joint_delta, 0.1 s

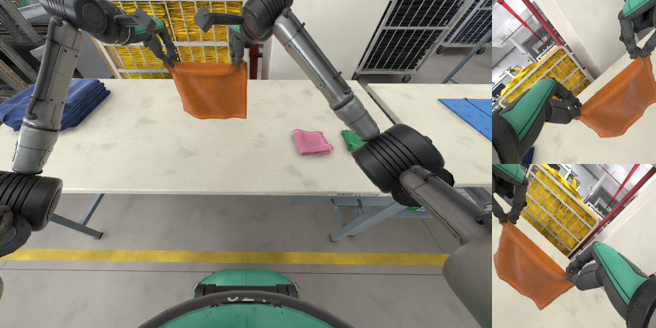R joints 74 11 -46 88 22 -74 36, 659 28 1096, 40 11 -91, 88 24 42, 0, tips 14 37 124, 24 50 126, 6 51 125, -10 43 56, -22 42 51. L joints 60 37 -23 98 43 -70 14, 657 214 1093, 40 -11 -91, -88 23 -41, 0, tips 14 -39 125, 24 -50 126, 6 -50 125, -10 -43 56, -22 -42 51. Torso joints 238. Base. Head 0 45. Camera 136 1 1282, 61 0 -79, 0 -100 0

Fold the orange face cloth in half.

R501500500500501498499500t505533484i495483492m499485491r500500500l500500501 L501500500501500498499500t505464482i495516492m498515492r499501500l500500500 B500500500
